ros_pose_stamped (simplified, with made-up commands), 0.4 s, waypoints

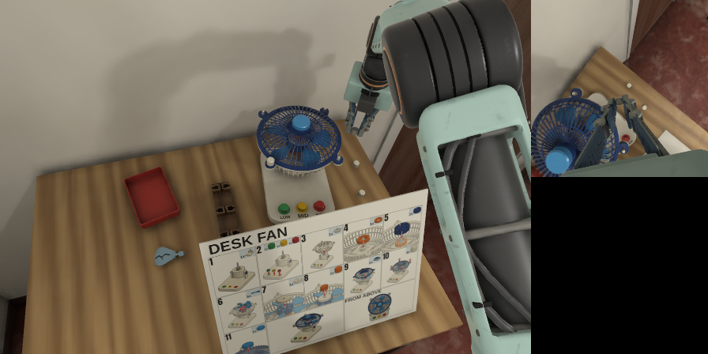R 670 -132 170, 18 -11 -98, -53 -85 0, 16. Base. Camera 124 242 807, 56 -16 -81, -21 -98 4
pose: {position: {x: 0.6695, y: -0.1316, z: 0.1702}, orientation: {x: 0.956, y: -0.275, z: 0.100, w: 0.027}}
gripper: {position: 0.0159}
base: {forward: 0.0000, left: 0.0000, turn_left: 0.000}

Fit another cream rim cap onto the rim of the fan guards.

pose: {position: {x: 0.7512, y: -0.0762, z: 0.2298}, orientation: {x: 0.898, y: -0.427, z: 0.092, w: 0.046}}
gripper: {position: 0.0000}
base: {forward: 0.0000, left: 0.0001, turn_left: 0.000}
